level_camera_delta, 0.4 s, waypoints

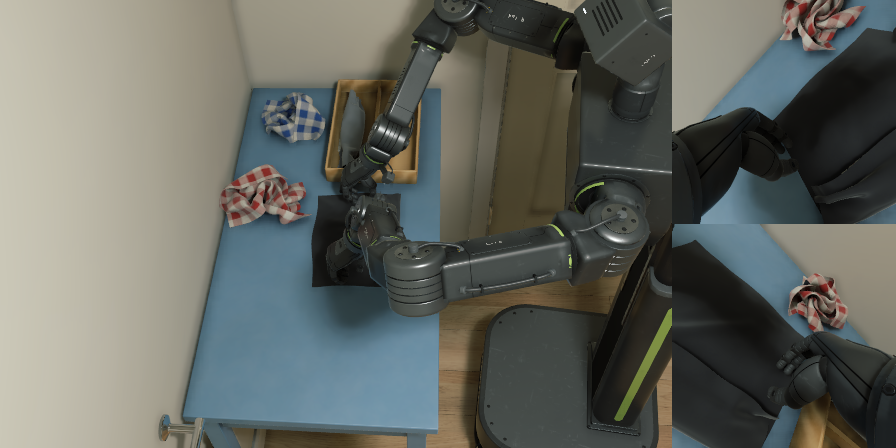R -47 1353 1099, 19 98 -2, -98 19 8, 25, tips 12 20 104, 18 58 105, 4 59 105, -11 59 102, -23 60 92. L -72 1332 895, 24 97 -2, 97 -24 -8, 16, tips 13 -25 105, 18 -54 105, 3 -54 105, -11 -54 102, -23 -56 92. Base. Camera 2154, -6 79 60, 100 8 0

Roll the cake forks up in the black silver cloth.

R480494501501500510503t500498500i500502500m500501500r500501500l500502500 L479491501501500516509t500504500i500496500m500496500r500496500l500496500 B500500500
